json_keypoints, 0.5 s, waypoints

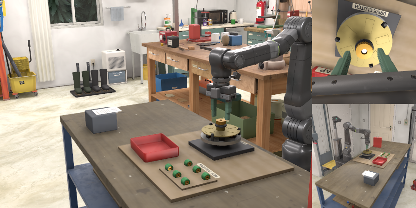R 466 22 1231, 0 0 -100, -39 92 0, 56. Base. Camera 1196 1336 1705, -32 -91 -27, -94 34 -3
{"arm": {"points": [465.9, 21.7, 1351.3, 481.2, -12.7, 1231.2, 451.5, 57.2, 1231.4]}, "base": [0.0, 0.0, 0.000]}

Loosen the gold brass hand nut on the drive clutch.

{"arm": {"points": [466.7, 22.1, 1328.4, 481.6, -12.7, 1208.4, 452.2, 57.4, 1208.5]}, "base": [-0.2, 0.2, 0.000]}
